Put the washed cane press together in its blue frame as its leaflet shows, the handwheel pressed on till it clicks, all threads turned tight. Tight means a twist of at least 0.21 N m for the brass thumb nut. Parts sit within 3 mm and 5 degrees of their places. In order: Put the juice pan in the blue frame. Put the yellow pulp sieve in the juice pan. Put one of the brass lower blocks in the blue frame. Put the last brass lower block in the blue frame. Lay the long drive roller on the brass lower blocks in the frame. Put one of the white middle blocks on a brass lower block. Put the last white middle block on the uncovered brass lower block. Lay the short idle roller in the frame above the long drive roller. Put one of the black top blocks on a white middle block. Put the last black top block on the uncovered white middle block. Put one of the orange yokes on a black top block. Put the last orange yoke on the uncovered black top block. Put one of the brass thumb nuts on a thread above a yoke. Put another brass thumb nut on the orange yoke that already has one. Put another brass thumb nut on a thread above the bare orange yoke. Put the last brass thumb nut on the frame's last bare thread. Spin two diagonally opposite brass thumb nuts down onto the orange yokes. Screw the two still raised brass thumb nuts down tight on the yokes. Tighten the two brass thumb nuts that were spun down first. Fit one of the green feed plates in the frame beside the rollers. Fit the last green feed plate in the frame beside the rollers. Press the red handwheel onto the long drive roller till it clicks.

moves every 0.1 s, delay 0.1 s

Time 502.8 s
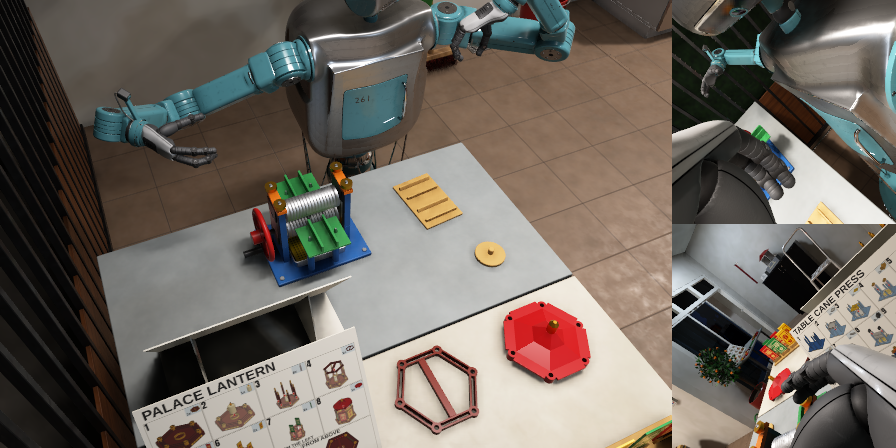C550 R425719505593501537536521409091t515494624i521600626m504600625e397751566 L585714577500600500597500524038t515480624i521426625m504427625e647721602

done
